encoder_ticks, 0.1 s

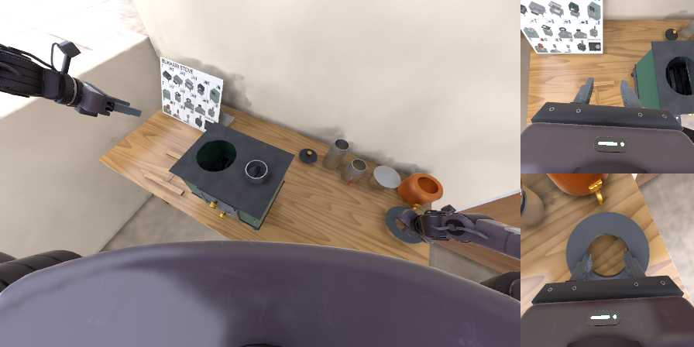R joints 70 91 -125 97 -20 -24 -41, 318 -571 49, 26 -31 -92, -76 -65 0, 58. L joints 113 87 -102 97 -65 17 73, 536 415 400, 51 -35 -79, -55 -83 1, 50. Torso joints 720. Base. Camera 120 2 754, 50 2 -86, 4 -100 0
2845,3082,629,3149,1820,1779,1581,58,3338,3039,886,3157,1311,2238,2877,50,720,0,0,2048

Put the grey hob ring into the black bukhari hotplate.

2847,3086,633,3154,1817,1776,1578,72,3337,3039,886,3156,1312,2238,2877,50,720,0,0,2048
